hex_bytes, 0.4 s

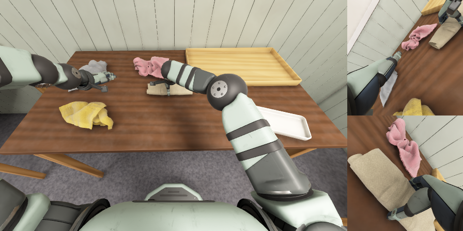R -28 509 536, -1 100 0, -4 0 100, 55, tips 13 -3 105, 18 68 105, 3 61 104, -10 66 102. L -284 394 402, 0 99 10, -1 10 -99, 24, tips 46 -87 62, 22 -120 82, 4 -129 85, -15 -122 81. Base. Head 0 55. Camera 523, 0 82 57, 100 0 0

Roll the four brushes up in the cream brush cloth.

80E7A4735800800800B548088267F68017DA8048007D58018007ED801800800800800800800B1F800800800800800800800800800800800800800800800800800
